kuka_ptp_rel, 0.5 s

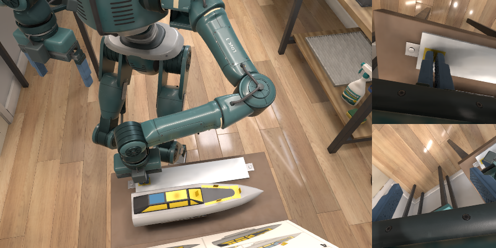R joints 106 14 -79 103 -72 100 -88, 352 11 282, 0 0 -100, 0 100 0, 110. L joints 62 46 -74 103 -110 90 -100, 444 205 24, 0 0 -100, -43 90 0, 5. Torso joints 349. Base. Camera 716 417 743, -55 -17 -82, -29 96 -1

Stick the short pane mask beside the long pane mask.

L: PTP_REL {A1 0.82, A2 0.21, A3 0.50, A4 0.75, A5 0.84, A6 1.10, A7 0.37}
L: GRIP(0.0)
